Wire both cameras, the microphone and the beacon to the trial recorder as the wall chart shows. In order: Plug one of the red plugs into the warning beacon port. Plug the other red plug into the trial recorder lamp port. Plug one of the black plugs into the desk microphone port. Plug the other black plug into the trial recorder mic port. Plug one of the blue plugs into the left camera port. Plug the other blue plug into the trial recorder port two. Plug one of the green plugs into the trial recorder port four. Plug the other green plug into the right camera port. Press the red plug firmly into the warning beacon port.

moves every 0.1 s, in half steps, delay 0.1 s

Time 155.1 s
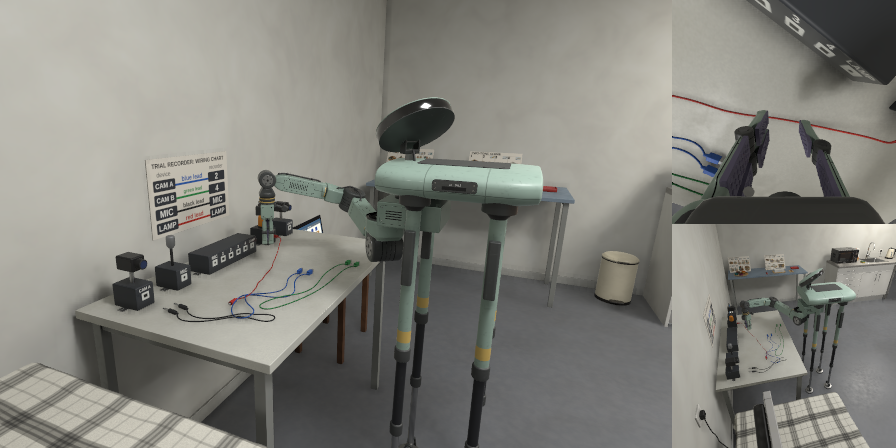C515 R431628663499600501481499598039e518590681

R485502375497462499503e450500481
R485502377500464500500e446500478
R487502380500466500500e442500474
R486502379498464501500e440496468
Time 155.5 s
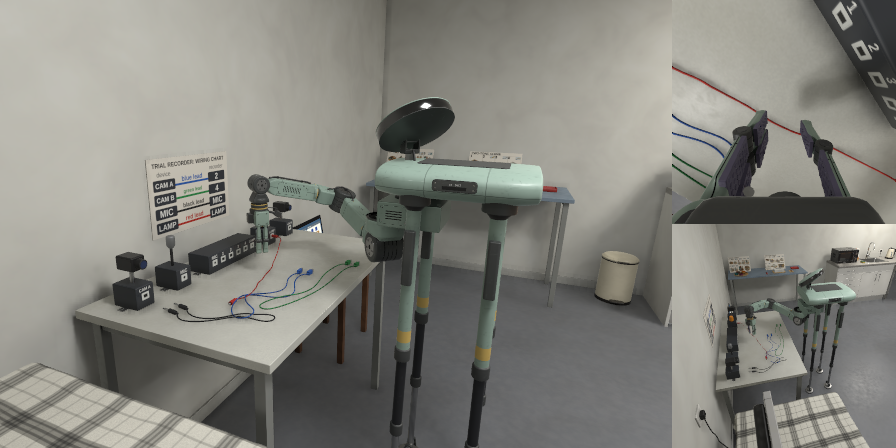C515 R428629636500600501455499589042e508589677

R485502381498464501503e438494462
R487502380497464499500e434496458
R486502379497464499500e431498450
R486504379498464501500e430498444
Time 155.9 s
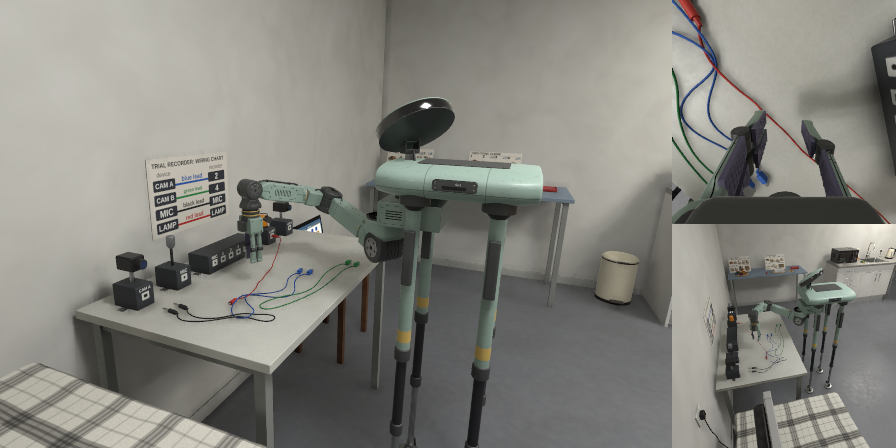C515 R425629610500600500432500574045e494588669

R486502379500464500503e430500438
R487502380500464500500e432500432
R486504379498464501500e436500426
R486502383498466501500e441500422
